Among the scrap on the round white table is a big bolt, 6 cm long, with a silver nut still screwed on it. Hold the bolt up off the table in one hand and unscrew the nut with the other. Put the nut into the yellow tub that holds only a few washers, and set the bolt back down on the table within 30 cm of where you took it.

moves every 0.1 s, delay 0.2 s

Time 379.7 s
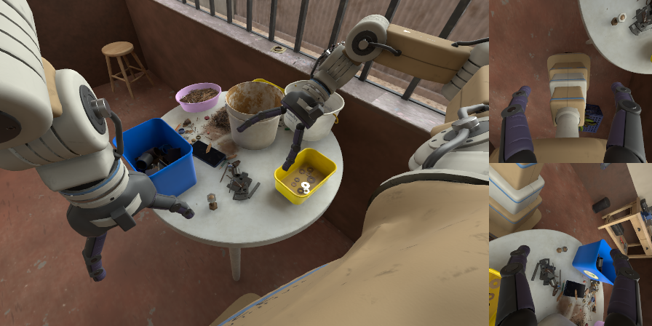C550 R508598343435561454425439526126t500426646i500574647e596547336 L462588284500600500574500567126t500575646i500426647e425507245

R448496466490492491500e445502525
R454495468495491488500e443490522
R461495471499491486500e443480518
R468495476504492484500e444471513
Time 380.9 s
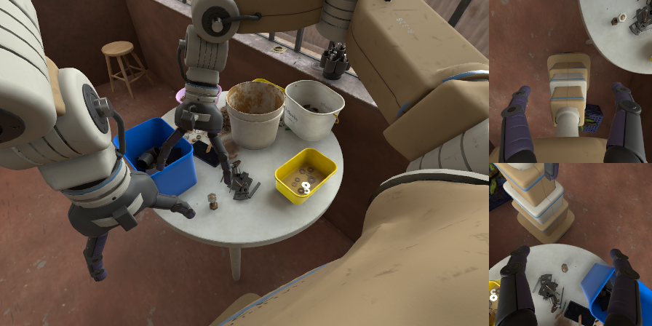C550 R472595326486590458402492515126t500426646i500574647e538524348 L463588284500600500574500567126t500575646i500426647e427507246

R503483523518507491500e482467479
R503483521516507493500e486473481
R503484519514506495500e489478483
R503486515511505496500e491483486
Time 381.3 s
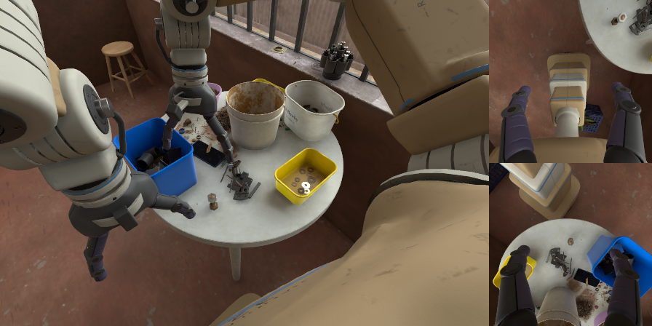C550 R473590337496599484403500524126t500426646i500574647e530508340 L463588284500600500574500567126t500575646i500426647e427507246

R503488511508504497500e493488489
R502491506505503499500e495493493
R501496502
R500498499501500500500
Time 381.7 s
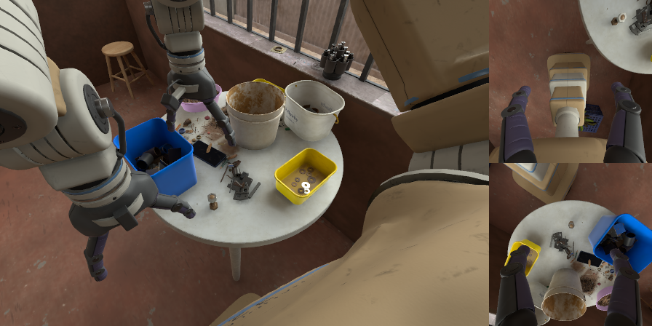C550 R475585344500600498405500531126t500426646i500574647e527501334 L463588284500600500574500567126t500575646i500426647e427507246

hold
hold
hold
hold
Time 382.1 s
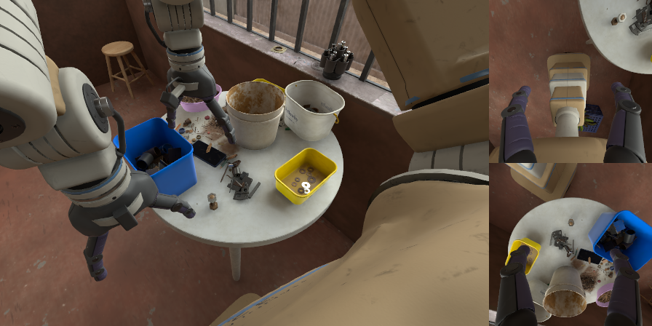C550 R475584344500600499405500531126t500426646i500574647e527500333 L463588284500600500574500567126t500575646i500426647e427507246

R500498497
R501497497
hold
R500498498
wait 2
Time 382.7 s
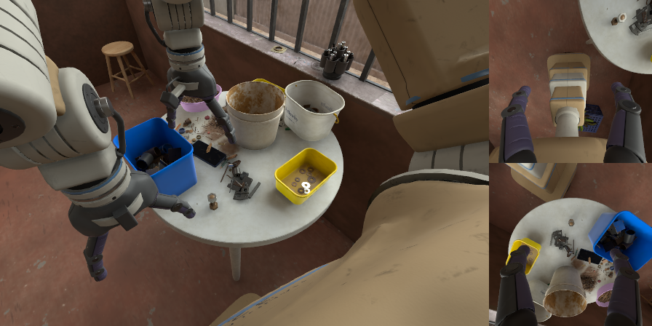C550 R475584344500600499405500531126t500426646i500574647e528499333 L463588284500600500574500567126t500575646i500426647e427507246

Rt500512500i500488500 L499497503507505500500t500488500i500512500e497492495
L499495508513510501500
Rt500511500i500489500 L499494510515512501500t500489500i500511500
Rt500507499i500490499 L499495510516513501500t500493499i500510499
R500499498501501500500t500506500i500489500 L499495511516513501500t500494500i500511500
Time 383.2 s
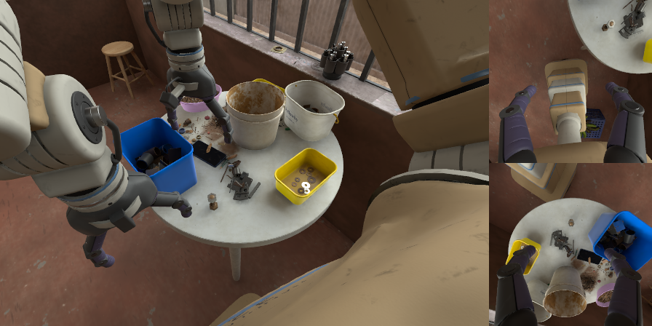C550 R475584344500600499405500531110t500436646i500563647e527499333 L462588287499599511580494560110t500564646i500437647e425504244

Rt500506500i500489500 L499495511516512501500t500494500i500511500
Rt500506500i500488500 L499495510516512501500t500494500i500512500
Rt500507500i500489500 L499495510516512501500t500493500i500512500
Rt500507500i500489500 L499496510515512501500t500493500i500512500e484502493
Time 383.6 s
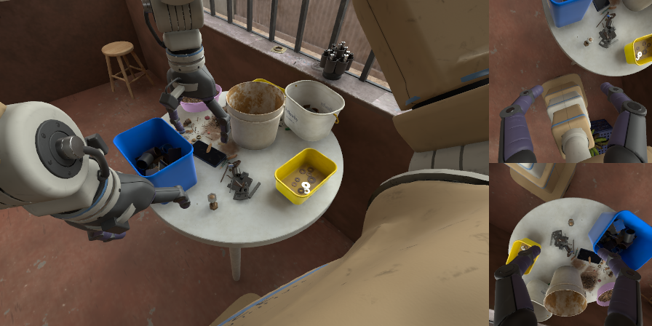C550 R475584344500600500405500532091t500444646i500551647e528499333 L462586293501594533590485542091t500556646i500448647e420503241

Rt500508500i500488500 L498496511516513501500t500492500i500512500e483504493
Rt500508500i500488500 L498495511516513501500t500492500i500512500
Rt500508500i500488500 L498495510516512501500t500492500i500505500
Rt500508500i500495500 L498496511516512501500t500492500i500505500
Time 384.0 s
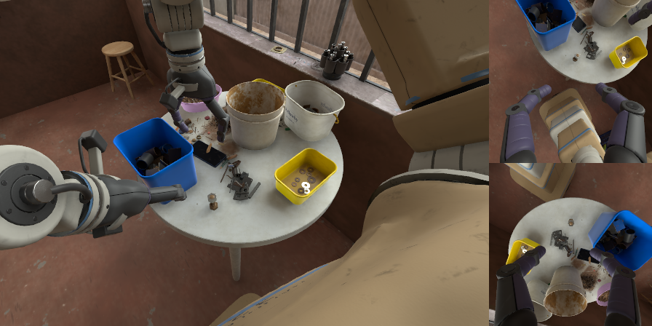C550 R475584344500600500405500532069t500453646i500538647e528500333 L461584298507585552596480521069t500547646i500462647e414504238

Rt500510500i500495500 L498496511516513501500t500490500i500504500
Rt500512500 L499496511516513501500t500496500i500502500
Rt500502500i500495499 L499496511516513501500t500494499i500512498
Rt500509498i500483496 L499496511516513500500t500495500i500501500
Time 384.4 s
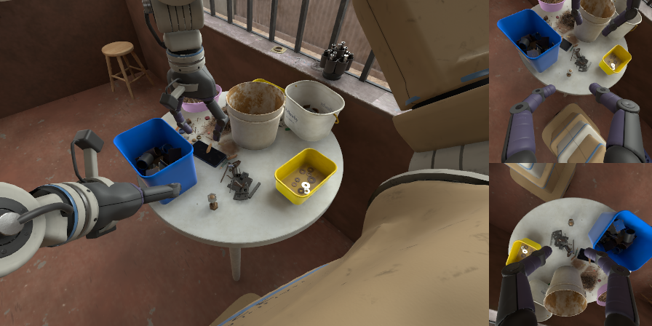C550 R475584344500600500405500532050t500463646i500530647e528500333 L461583304516572568598480499052t500537646i500469647e406509235

R501498498500501499500t500503499i500496499 L498496511516513500500
Rt500513497i500487496 L498496512516513501500
R500499499t500501501i500508502 L498495512516513501500
R500499499 L498496512516513501500
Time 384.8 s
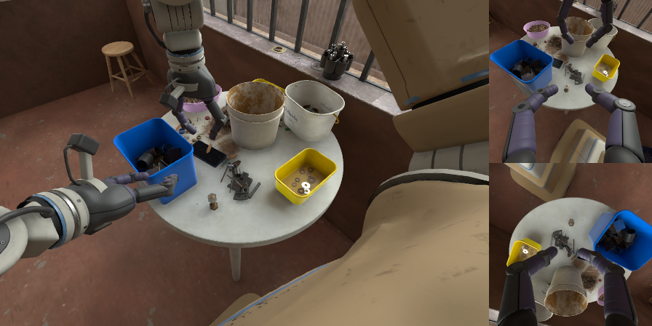C550 R475584344500600500406500533032t500471645i500520645e528499333 L460581309528557578596484477043t500531646i500472647e395521231

L498496512516512500500
L500496511515511500500e492520492
L501497510514511500500e506483505
L500496508511509501500e515462513
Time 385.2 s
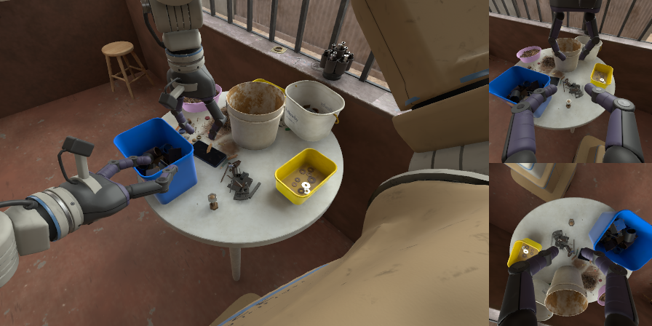C550 R475584344501600500406501533037t500472646i500526647e527499333 L460580315541540582591493459044t500531646i500470647e388535225

L498495504507505501500e513472510
hold
hold
hold
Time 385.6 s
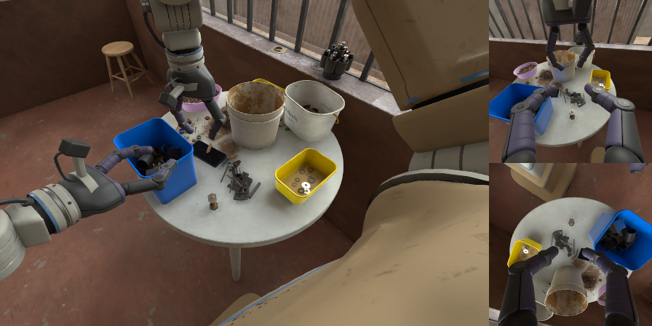C550 R475584344501600500406501533038t500472646i500527647e527499333 L459578318548531582586500449044t500531646i500470647e391526227

hold
hold
R502499499 L501498498
L501497498
hold
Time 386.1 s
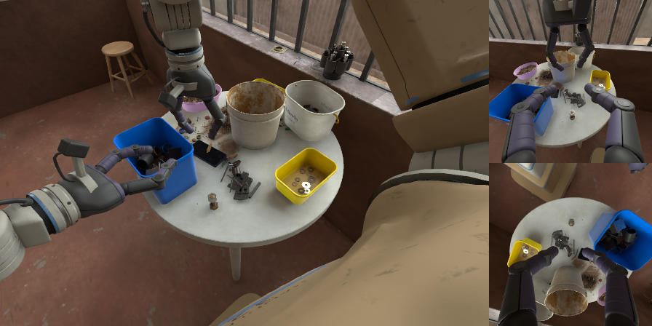C550 R475584344501600500406501533038t500472646i500527647e527499333 L459578318548530582586500449044t500531646i500470647e392525228

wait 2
R500499499 L501500499
R500502499e498509504 L501503499
R501508499e498519507 L501508498e498513500
R501514499e498526508 L500513499e498519499
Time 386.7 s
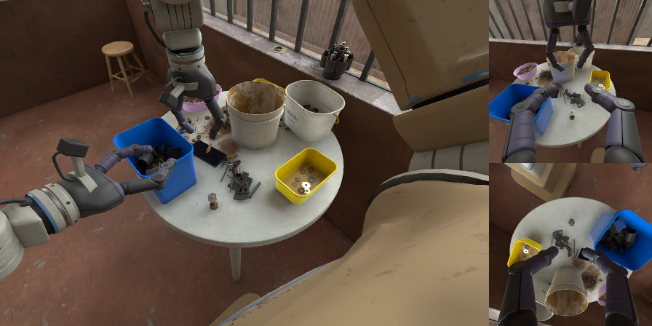C550 R475584344501600500406501533038t500472646i500527647e528499333 L460578318548530582586500449044t500531646i500470647e392525228

R501519498e497531508 L500519499e498522500
R500523499e497534508 L500523499e499525502
R501525499e497534507 L501525498e499526502
R501524498e497532506 L500523499e499525502
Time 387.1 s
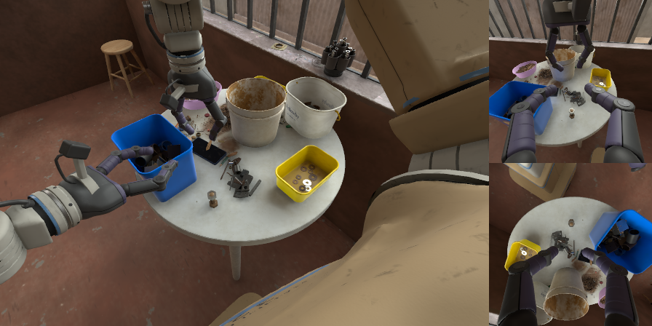C550 R475585344501600500406501533038t500472646i500527647e528504336 L460579318548530582586500449044t500531646i500470647e391527227

R501521498e497530504 L500521499e499523502
R501520498e497528503 L500520499e499522502
R500520499e497526502 L501521498e499522502
R500521499e497525502 L501521498e499523502
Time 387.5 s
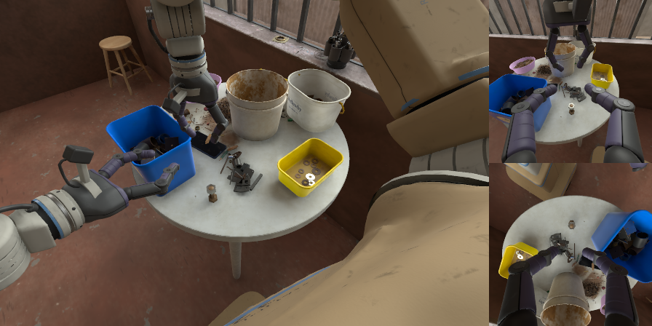C550 R476586343501600500406501533038t500472646i500527647e528508338 L460580317548530582586500449044t500531646i500470647e391528227

R500521499e497524502 L500521499e499523502
R501522498e498524502 L500522499e499524502
R501521498e498523501 L501521499e499523502
R501522499e498524502 L501522499e499524502
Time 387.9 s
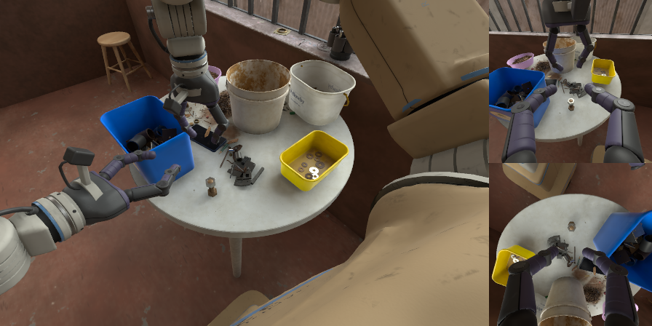C550 R476586342501600500406501533038t500472646i500527647e529509339 L461580316548530582586500449044t500531646i500470647e392527227

R501525499e497526503 L500524499e499524503
R500522499e497524502 L500522499e499523502
R500521498e497524502 L501521499e498523502
R500521498e498523502 L501521499e498523502
